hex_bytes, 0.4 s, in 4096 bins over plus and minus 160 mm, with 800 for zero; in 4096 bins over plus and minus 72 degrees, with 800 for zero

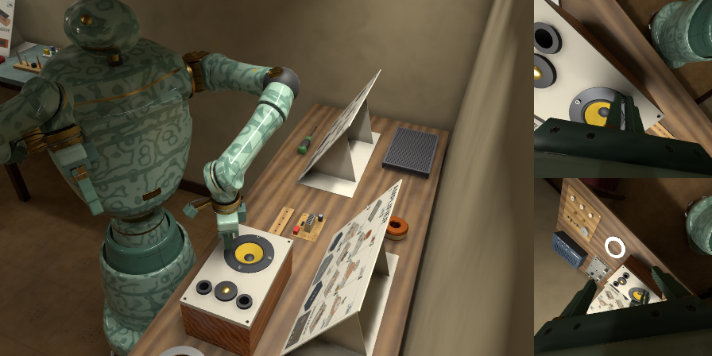R -342 595 676, 29 91 -30, -44 40 80, 96. L -91 817 778, 0 100 0, -15 0 99, 8. Base. Camera 963, 0 62 78, 100 0 0

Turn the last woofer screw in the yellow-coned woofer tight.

8008008008008008001FC7FD8098007FC7FBD4DFFF800800800
